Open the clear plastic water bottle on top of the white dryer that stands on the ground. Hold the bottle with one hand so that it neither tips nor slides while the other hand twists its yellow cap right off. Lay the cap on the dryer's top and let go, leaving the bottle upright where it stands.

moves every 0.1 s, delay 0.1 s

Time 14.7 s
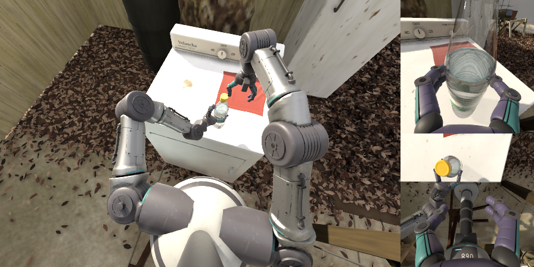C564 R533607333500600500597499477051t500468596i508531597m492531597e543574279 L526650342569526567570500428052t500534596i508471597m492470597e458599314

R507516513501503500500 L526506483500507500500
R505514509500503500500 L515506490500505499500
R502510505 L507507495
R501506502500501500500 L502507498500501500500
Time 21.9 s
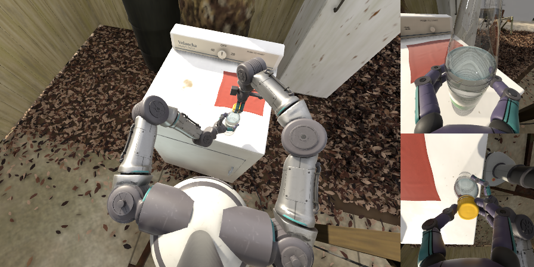C564 R536629337500600500491500400022t500483595i508515596m492518597e559588286 L535654338575526561564500423051t500533596i508471597m492471596e464604314

R500495500500489500500
L499501499
hold
hold
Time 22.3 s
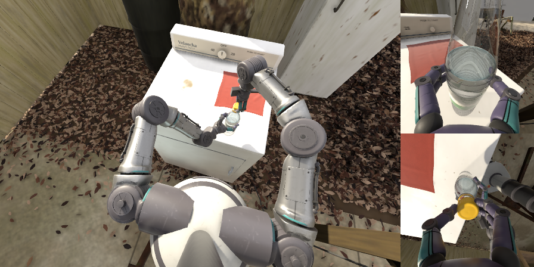C564 R536627337500600500509500400022t500483595i508515596m492518597e559588286 L534654337575526561563500423051t500533596i508471597m492471596e464604314

R500492500
R500485500
R499484499 L499496499
R500486499 L498491500
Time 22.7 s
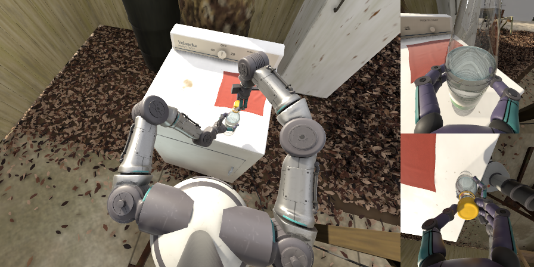C564 R536623337500600500509500400022t500483595i508515596m492518597e558587286 L534654337575526561563500423051t500533596i508471597m492471596e464604314

R500490500 L493488504501498500500
R500495500 L485488509500495500500
R500502502 L473490517500492500500
R500510505 L462492523500489500500
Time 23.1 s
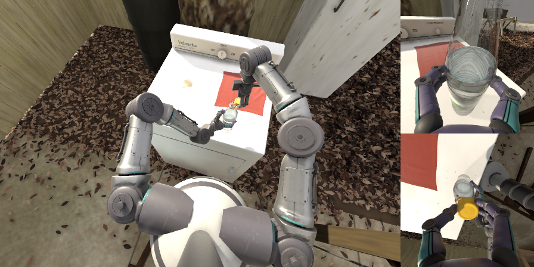C564 R536621337500600500509500400022t500483595i508515596m492518597e556586286 L528650342570526566568500427051t500533596i508471597m492471596e458599314

R499521506 L457494526500488500500
R499530505 L457496527500488500500
R500539504 L458497527501488500500
R501545503 L458498526500488500500
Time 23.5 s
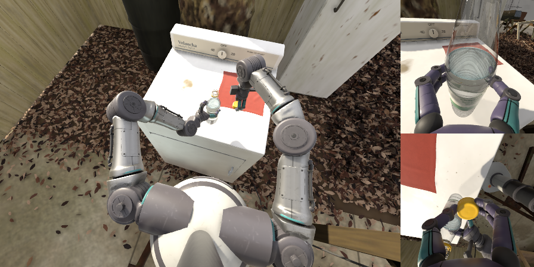C564 R536633340500600500509500400022t500483595i508515596m492518597e556592288 L509648354557526578580500441051t500533596i508471597m492471596e446597312

R500548502e507524505 L458499526500489500500
R500548501e504526506 L457500527500488500500
R500548501e500525504 L457501526500488500500
R500548501e497528504 L458503526500489500500
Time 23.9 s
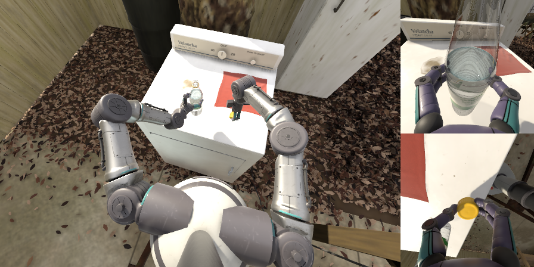C564 R536652341500600500509500400022t500483595i508515596m492518597e558600290 L493649364545526586589500454051t500533596i508471597m492471596e439598310

R500548500 L462504523501490500500
R500547500 L468505519500491500500
R500540500 L479505513500493500500
R500531499 L488506507500496500500
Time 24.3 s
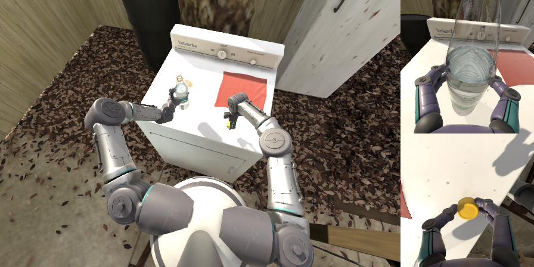C564 R536674341500600500509500400022t500483595i508515596m492518597e554615291 L476651374531526591595500468051t500533596i508471597m492471596e434601308

R500520499 L495507503500498500500
R500512499 L499507500
L501505499
R500501500
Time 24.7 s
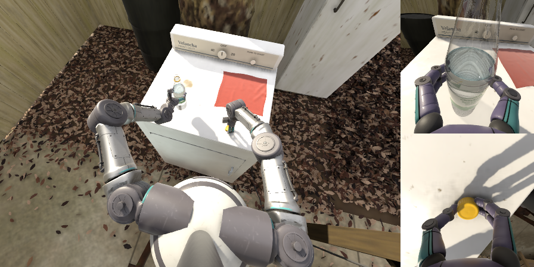C564 R536681341500600500509500400022t500483595i508515596m492518597e552619291 L475655375530526592595500469051t500533596i508471597m492471596e434603309

L500500499
Rt500528484i500479490m500473486
Rt500531481i500476488m500470484
Rt500533478i500473486m500468482
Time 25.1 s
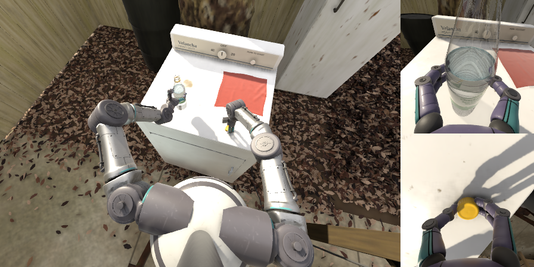C564 R536681341500600500509500400022t500483595i508515596m492518597e552620291 L475655375530526592595500469051t500533596i508471597m492471596e434604309

Rt500528484i500478490m500473487 L500501500t500479497i500517497m500515499
Rt500511497i500492498m500490498 Lt500493500i500506500m500505500
Rt500499500i500501500m500500501 Lt500501500i500499500m500499500
Rm500501500
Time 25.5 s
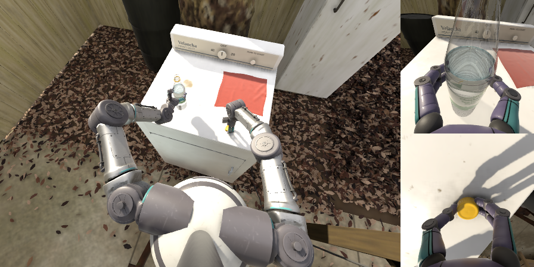C564 R536681341500600500509500400025t500481596i508516597m492518597e552620291 L475655375530526592595500469054t500535596i508469597m492469597e434604309

Rt500500499i500501500
Ri500501500m500502500 Lt500499500i500501500m500501500
Rt500499500i500503500m500504500 Lt500502500i500499500m500499500
Rt500494500i500510500m500508500 Lt500505500i500494500m500494500
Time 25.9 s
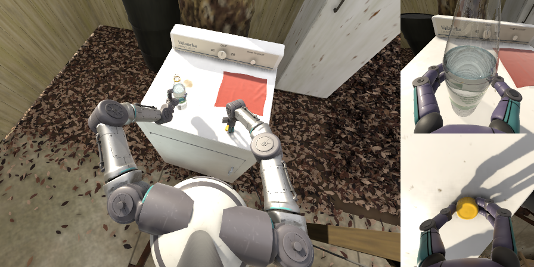C564 R536681341500600500509500400028t500479595i508517597m492519597e552620291 L475655375530526592595500469059t500537596i508467597m492467596e434604309

Rt500489501i500514500m500512500 Lt500508500i500490500m500490500
Rt500492501i500515500m500512500 Lt500508500i500490500m500490500
Rt500497500i500512499m500510499 Lt500504500i500494500m500494500
Ri500508499m500507499 Lm500498500
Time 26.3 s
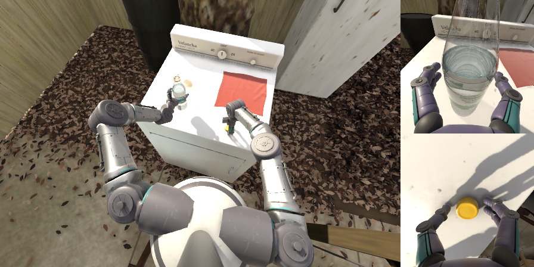C564 R536681341500600500509500400048t500471596i508529597m492530597e552620291 L475655375530526592595500469076t500545596i508458597m492457597e434604309

Ri500502500m500499500 Lt500499500
Ri500496501m500496501
R501498499i500495501m500495501 L500499498
R501491499t500502500i500498500m500498500 L498499490
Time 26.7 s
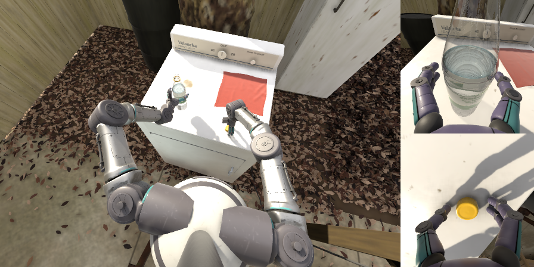C564 R536681341500600500509500400049t500472596i508532597m492531597e552620291 L475655375530526592595500469077t500544596i508456597m492456597e434604309

R500481499t500508500i500494500m500494500 L495498481
R500470496t500499500i500498500m500499500 L491496470
R501461492 L489494462
R501458487m500501500 L488490459
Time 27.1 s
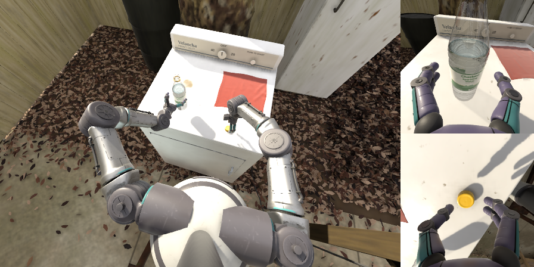C564 R536671340500600500509500400042t500474596i508528597m492528597e556613291 L472654365530526592595500469077t500544596i508456597m492456597e429602307

R501460484e522469492 L488487460
R502467484e519476491 L489486467e477493479
R501476486e514482492 L492487475
R501487492 L496492487
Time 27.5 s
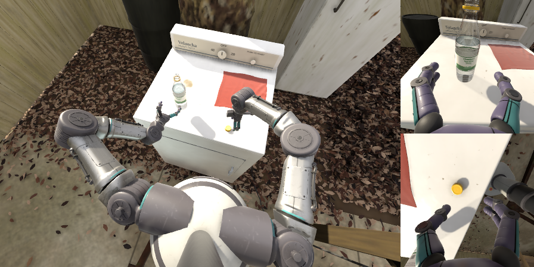C564 R537654333500600500509500400046t500471596i508528597m492528597e566598288 L467648349530526592595500469077t500544596i508456597m492456597e416598296

R500495497 L499497496
L500500500
hold
hold
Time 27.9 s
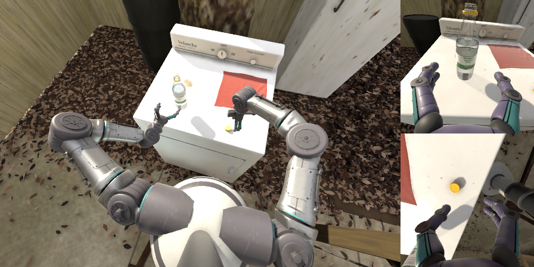C564 R537653332500600500509500400046t500471596i508528597m492528597e567597287 L467647348530526592595500469077t500544596i508456597m492456597e416598295

hold
hold
hold
hold
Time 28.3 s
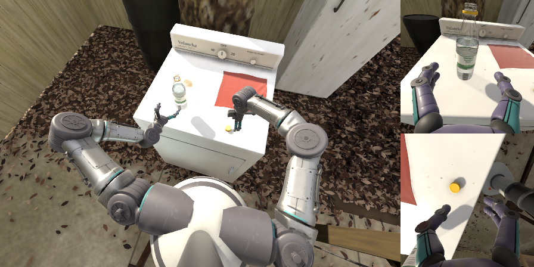C564 R537653332500600500509500400046t500471596i508528597m492528597e567597287 L467647348530526592595500469077t500544596i508456597m492456597e416598295

hold
hold
hold
hold
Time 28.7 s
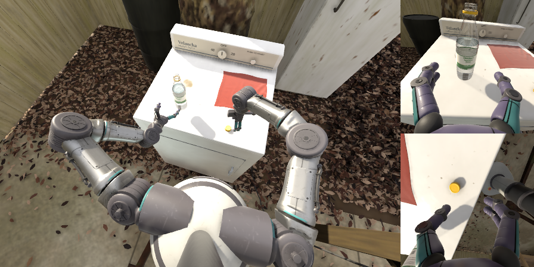C564 R537653332500600500509500400046t500471596i508528597m492528597e567597287 L467647348530526592595500469077t500544596i508456597m492456597e416598295

done
